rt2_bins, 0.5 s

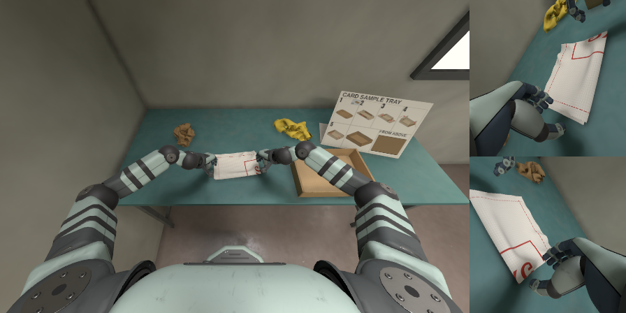R 541 -131 888, -5 5 -100, 91 41 -3, 37, tips 13 15 104, 18 65 105, 4 65 105, -10 65 102. L 523 110 885, -6 -5 -100, -92 40 3, 38, tips 13 -15 104, 18 -65 105, 3 -65 105, -11 -65 102. Base. Head 0 55. Camera 128 0 1548, 57 0 -82, 0 -100 0

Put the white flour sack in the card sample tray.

0 127 149 84 110 140 123 135 128 128 128 128 128 128 128 128 128 128 128 128 127 101 83 145 140 132 135 128 128 128 128 128 128 128 128 128 128 128 128 128 128 128 128 128
